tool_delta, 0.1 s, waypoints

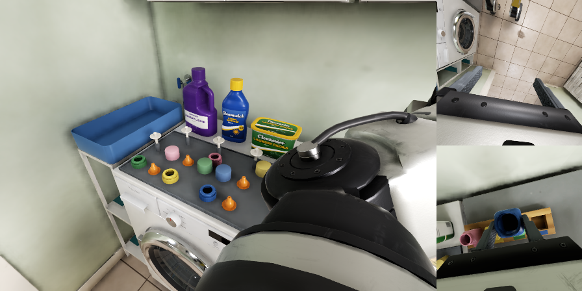R 541 317 493, 23 89 40, 86 1 -50, 53. L -365 63 -60, 0 100 0, -45 0 -89, 110. Base. Head -63 34. Camera 514, 0 56 83, 100 0 0

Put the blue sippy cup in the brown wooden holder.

R501530510500499499487 L500500500 E502500
